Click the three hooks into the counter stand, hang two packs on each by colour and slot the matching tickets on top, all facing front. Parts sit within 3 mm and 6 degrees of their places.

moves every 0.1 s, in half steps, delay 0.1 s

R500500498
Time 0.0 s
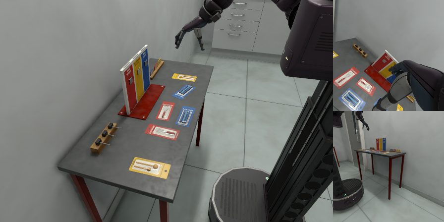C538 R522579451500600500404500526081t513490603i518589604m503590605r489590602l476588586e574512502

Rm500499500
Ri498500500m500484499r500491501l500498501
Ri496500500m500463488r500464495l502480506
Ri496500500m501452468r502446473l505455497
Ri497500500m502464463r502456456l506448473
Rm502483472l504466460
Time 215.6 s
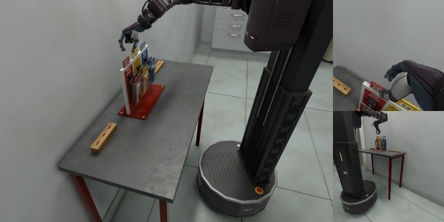C538 R460588472483593467404491526037t513515605i520564606m506565605r492534555l482533550e523548538

R559484604
R557492612
R555496613e577496601
R555498613
R555498613
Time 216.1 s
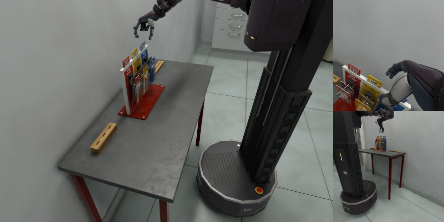C538 R474585501482593467404491526050t513508605i520571605m506571605r492534555l482533550e538546565

R552496607
R540496582
R529498556
R514500525
hold
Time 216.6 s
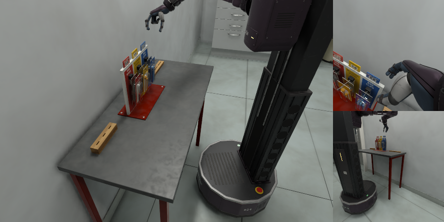C538 R485584523483593466404491526050t513508605i520571605m506571605r492534555l482533550e559548582

hold
hold
hold
R500498500
hold
hold
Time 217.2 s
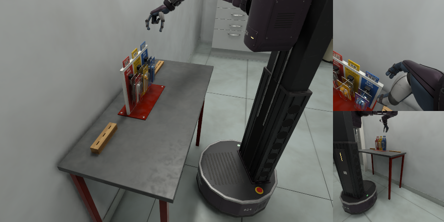C538 R484584524483593467404492526050t513508605i520571605m506571605r492534555l482533550e560548583

R501500496
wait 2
R484504485502502500500t500513500i500488500m500488500
R466510472504504501500
R452514459504504501500t500512500i500488500m500488500e444494464
R447516454504504503500t500502500i500498500m500499500e444494462
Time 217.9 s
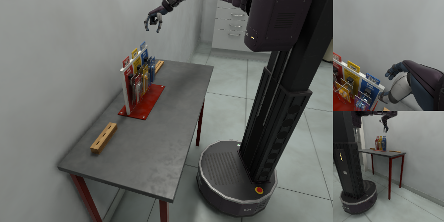C538 R482585522482593468404491526039t513514605i520565606m506565605r492534555l482533550e556548580

R452514461502504502500t500507498i499496499m499497499r500500499l501500499
R464516471502504502500t500501500i500498500m500499500r499500500l501500500
R477518484t500506498i499496499m500495499r500500499l500500499
R487520494t500501500i500498500m500497500r500500501l500500501
R496514499t500503500m500499500r500501500l500500499
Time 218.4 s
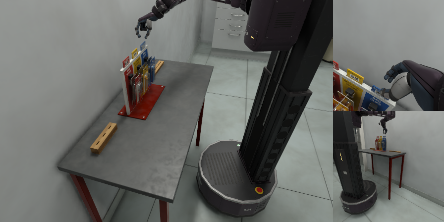C538 R470590513480593470405490529021t513523604i520556605m505557605r492534555l482533550e544549571

Rt500499501m500499501r500500501l501500500
Rt500502500i500499500m500498500r500500499l500500499
R503498496t500498500i500501500m500501500r500500501l500500501
Rt500499500i500500501m500499500
Rm500500501
Ri500499500m500499500
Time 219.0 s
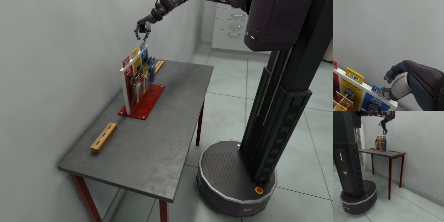C538 R469592513480593470405489530018t513524604i520555606m505555605r492534556l482533550e544550571

R503498496
Rr500500499
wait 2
R502516498500502500500
R502532498t500504500i500496500m500495500
R500536498
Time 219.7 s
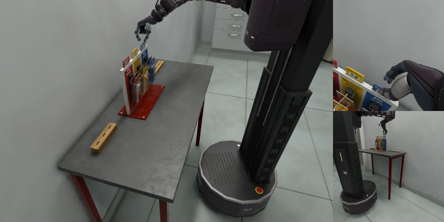C538 R469594513480593470405489530017t513524604i520554605m505554605r492534555l482533551e543550571

R500528498i500495500m500495500
R502516498t500503500i500495500m500495500
Rt500503500i500495500m500495500
R502500498t500503500i500495500m500495500
Rt500503500i500495500m500495500
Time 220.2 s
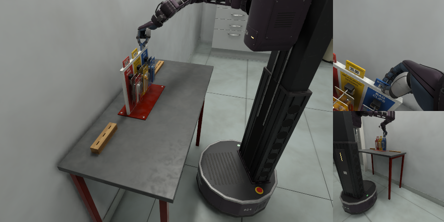C538 R469599513480593470405489530004t513529604i520547605m505546605r492534555l482533551e543553571

Rt500504500i500496500
Rt500501500i500499500m500499500
Rt500506498i499497498m499498498l500500499
R500500498t501512495i498495497m499495496r500500497l501500498
Rt502515494i498494497m499493496
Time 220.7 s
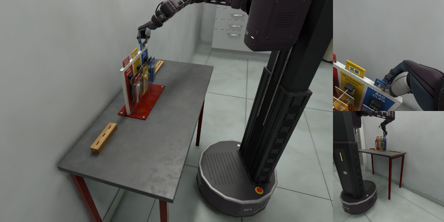C538 R469599513480593470405489530000t513531604i520543605m505543605r492534555l482533550e543553571

R500500500t502513495l501500498
R498498500i499493497r500500498l501500498
Rr500500498l500500498
Rr500500498l500500498
hold
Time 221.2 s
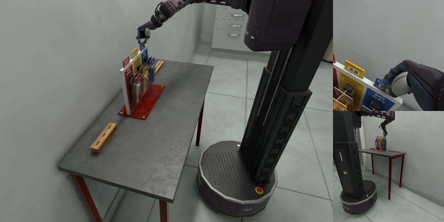C538 R468600513480593470405489530000t513532604i520543605m505543605r492534551l483533547e543553570

Rr500500498l500500498
hold
R503498496
R505500497t500510496i499495498m500495497r500500499
Rt500503499i500498499m500498499
Rt500499500i500501500m500501500r500500501l500500501
R502498498t500497500i500503500m500503500r500500501
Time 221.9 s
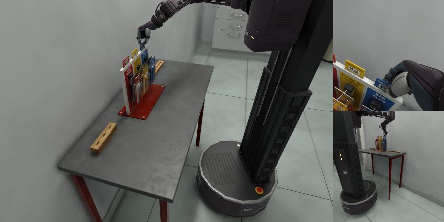C538 R468600513480593470405489530000t513532604i520543605m505543605r492533549l482533545e543553571

Rt500495500i500505500m500505500
Rt500494500i500508500m500509500r500500503l500500501
Rt500497500m500507500l500500502
Rr500500503l500500503
R502496498t500499500i500504500m500503500r500501503
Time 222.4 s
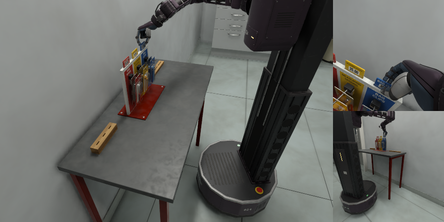C538 R469600513480593470405489530013t513526604i520551605m505551605r492533552l482533546e543553571

R502482498
R500468498r500500502l500500501
R501464496l500500501
R503468496
R505480497e504486503
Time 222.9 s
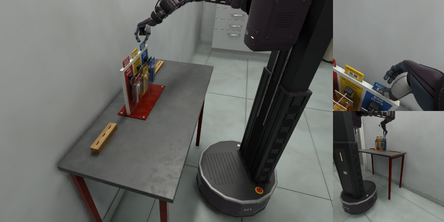C538 R468595513480593470405489530017t513525604i520555605m505554605r492534555l482533549e543551571

hold
hold
hold
R514482499t500492500i500507500m500507500
R535466500t500483500i500516500m500516500
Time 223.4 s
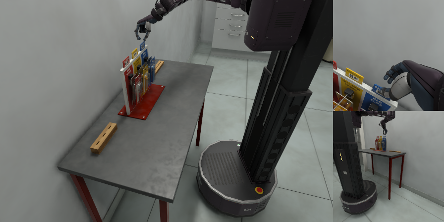C538 R469592513480593470405489530017t513525604i520555605m505554605r492534555l482533550e543549571

R558458504
R578460508t500490500
R586466509
R584472509
R568478508
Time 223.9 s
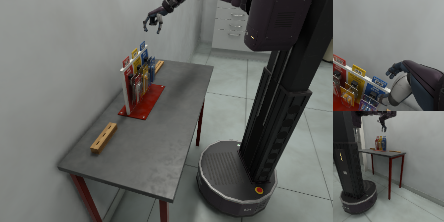C538 R484583515479593470405489531049t513509604i520571605m505570605r492534555l482533550e552547578

R550484505
R526492501
hold
R500500498
hold
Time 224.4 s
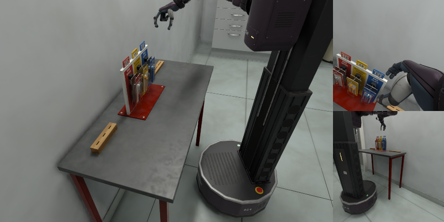C538 R495579516480593470405489531050t513508604i520571605m505570605r492534555l482533550e558546582

hold
hold
hold
hold
hold
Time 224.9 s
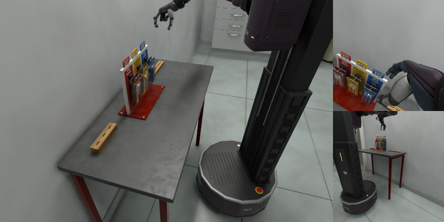C538 R495580516480593470405489530050t513508604i520571605m505570605r492534555l482533550e559546582

hold
hold
hold
hold
hold
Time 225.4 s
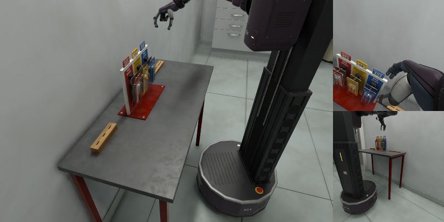C538 R495580516480593470405489530050t513508604i520571605m505570605r492534555l482533550e558546582

done
